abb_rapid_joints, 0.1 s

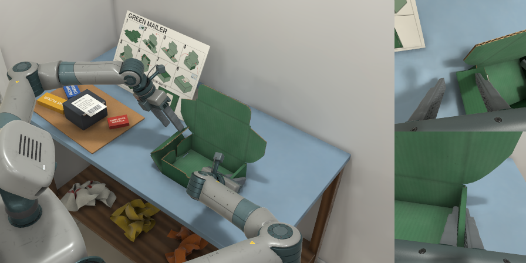R joints 83 17 -105 105 23 -72 95, 724 31 23, 79 16 -59, 20 -98 1, 9. L joints 84 61 -80 106 83 -68 54, 667 316 103, 38 -27 -88, 8 -94 32, 66. Torso joints 567. Base. Camera -82 -721 1237, 47 57 -67, 77 -64 0
T_ROB_R: MoveAbsJ [83.4,17.1,-104.6,104.5,23.4,-72.2,94.7], vmax, fine, tool0;
T_ROB_R: g_MoveTo 9.5;
T_ROB_L: MoveAbsJ [84.2,60.8,-80.5,106.0,83.4,-67.5,53.9], vmax, fine, tool0;
T_ROB_L: g_MoveTo 65.8;
Set_torso [566.8];
Set_base [0.0,0.0,0.0];

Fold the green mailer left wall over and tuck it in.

T_ROB_R: MoveAbsJ [80.7,17.0,-106.2,104.0,15.3,-72.7,97.9], vmax, fine, tool0;
T_ROB_R: g_MoveTo 8.9;
T_ROB_L: MoveAbsJ [83.8,57.3,-80.5,107.0,79.8,-67.2,58.7], vmax, fine, tool0;
T_ROB_L: g_MoveTo 65.9;
Set_torso [565.5];
